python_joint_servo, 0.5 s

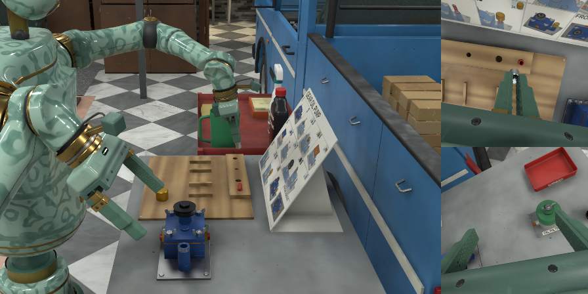R joints -5 61 53 141 121 -127 -98, 351 -430 345, 68 -2 -73, -15 -98 -12, 110. L joints 101 47 -104 99 -124 85 25, 536 252 175, 24 1 -97, -7 -100 -3, 7. Torso joints 379. Base. Camera 438 -1152 763, 3 91 -40, 100 -3 1
right.servo_j([-0.085, 1.070, 0.929, 2.455, 2.104, -2.210, -1.712])
right.gripper.move(0.110)
left.servo_j([1.762, 0.821, -1.817, 1.723, -2.167, 1.490, 0.431])
left.gripper.move(0.007)
torso.move(0.379)
base.move(0.000, 0.000, 0.000)

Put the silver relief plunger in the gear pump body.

right.servo_j([-0.085, 1.069, 0.930, 2.454, 2.104, -2.210, -1.713])
left.servo_j([1.751, 0.582, -1.784, 1.952, -2.298, 1.472, 0.684])
left.gripper.move(0.000)
